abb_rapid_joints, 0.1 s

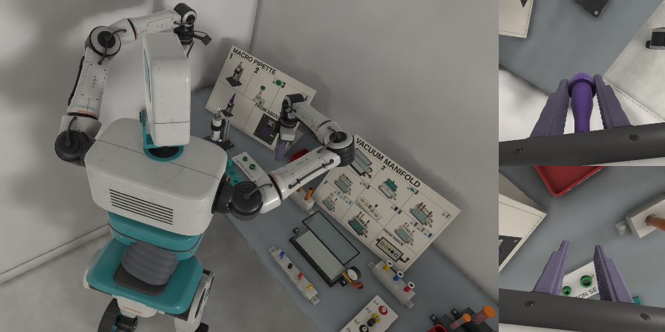R joints 114 45 -124 89 -73 75 -66, 511 -287 82, 0 0 -100, -97 -24 0, 37. L joints 124 12 -125 55 -49 90 129, 574 145 248, 0 0 -100, -99 -12 0, 37. Torso joints 307. Base. Camera -577 -281 1154, 67 6 -74, 26 -95 16
T_ROB_R: MoveAbsJ [113.8,44.7,-123.6,89.3,-72.9,74.5,-66.5], vmax, fine, tool0;
T_ROB_R: g_MoveTo 36.8;
T_ROB_L: MoveAbsJ [123.8,12.4,-124.8,54.8,-48.8,90.2,129.1], vmax, fine, tool0;
T_ROB_L: g_MoveTo 36.6;
Set_torso [306.9];
Set_base [0.0,0.0,0.0];

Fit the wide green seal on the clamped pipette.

T_ROB_R: MoveAbsJ [114.0,41.8,-123.5,96.0,-73.2,72.1,-41.1], vmax, fine, tool0;
T_ROB_L: MoveAbsJ [123.8,12.3,-124.8,54.8,-48.8,90.2,129.1], vmax, fine, tool0;
T_ROB_L: g_MoveTo 0.2;
Set_base [-0.3,0.0,0.0];
